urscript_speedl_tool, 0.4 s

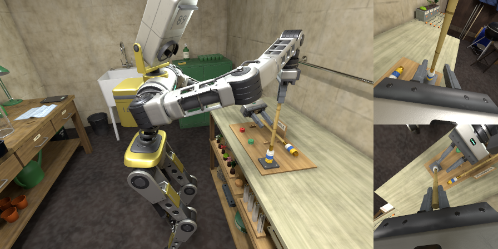R 342 293 677, 0 100 0, 23 0 97, 13. L 321 429 728, 34 42 -84, -93 0 -37, 40. Base. Camera 627, -3 49 87, 100 7 0

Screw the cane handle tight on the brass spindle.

speedl(in_tool([0.000, -0.001, 0.000, -0.01, 0.01, 2.16]), a=5) # right
rq_move(255) # right
speedl(in_tool([0.000, 0.000, -0.091, 0.00, 0.00, 0.00]), a=5) # left
rq_move(163) # left
set_base([0.000, 0.000, 0.000])
